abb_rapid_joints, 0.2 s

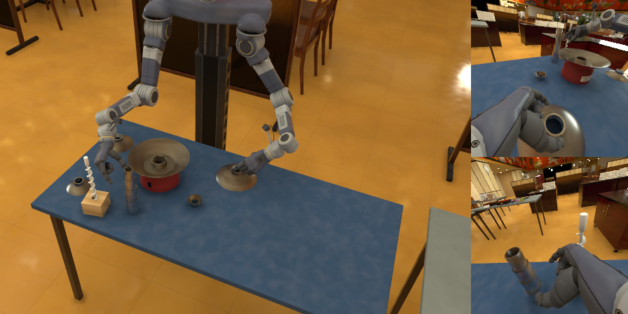R joints 4 38 6 61 28 -51 20, 706 -163 161, 27 66 -71, 92 -38 0, 45, tips 15 6 125, 16 88 126, 6 44 74, -10 40 66, -21 39 60. L joints 78 36 -71 69 89 -82 -35, 423 264 79, -32 -60 -73, -89 46 0, 49, tips 15 -3 124, 15 -91 125, 6 -44 74, -10 -40 66, -22 -39 60. Torso joints 584. Base. Camera 1862 479 1338, -76 -13 -64, -21 98 6
T_ROB_R: MoveAbsJ [3.5,37.9,6.2,60.5,28.1,-51.1,20.0], vmax, fine, tool0;
T_ROB_R: g_MoveTo 45.1;
T_ROB_R: Set_thumb [15.3,5.6,124.7];
T_ROB_R: Set_index [15.6,88.0,125.8];
T_ROB_R: Set_middle [5.8,43.5,74.4];
T_ROB_R: Set_ring [-9.9,40.2,66.2];
T_ROB_R: Set_little [-21.5,39.1,59.8];
T_ROB_L: MoveAbsJ [77.8,36.3,-70.8,68.9,88.9,-82.2,-35.0], vmax, fine, tool0;
T_ROB_L: g_MoveTo 48.6;
T_ROB_L: Set_thumb [15.4,-3.5,124.1];
T_ROB_L: Set_index [14.7,-90.5,125.4];
T_ROB_L: Set_middle [6.2,-43.6,74.2];
T_ROB_L: Set_ring [-9.8,-40.0,66.0];
T_ROB_L: Set_little [-21.5,-39.1,59.8];
Set_torso [583.8];
Set_base [0.0,0.0,0.0];

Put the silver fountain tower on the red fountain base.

T_ROB_R: MoveAbsJ [1.5,38.8,5.8,57.5,27.0,-47.9,21.2], vmax, fine, tool0;
T_ROB_R: g_MoveTo 40.2;
T_ROB_R: Set_thumb [15.3,9.6,124.7];
T_ROB_R: Set_index [15.6,85.0,125.8];
T_ROB_R: Set_middle [5.7,43.6,74.0];
T_ROB_R: Set_ring [-9.9,40.1,66.4];
T_ROB_R: Set_little [-21.0,39.0,59.5];
T_ROB_L: g_MoveTo 48.2;
T_ROB_L: Set_thumb [15.3,-3.3,124.0];
T_ROB_L: Set_index [14.6,-90.5,125.4];
T_ROB_L: Set_middle [6.5,-43.5,74.5];
T_ROB_L: Set_ring [-9.6,-40.1,66.3];
T_ROB_L: Set_little [-21.3,-39.1,59.9];
Set_base [-0.1,-0.1,0.0];
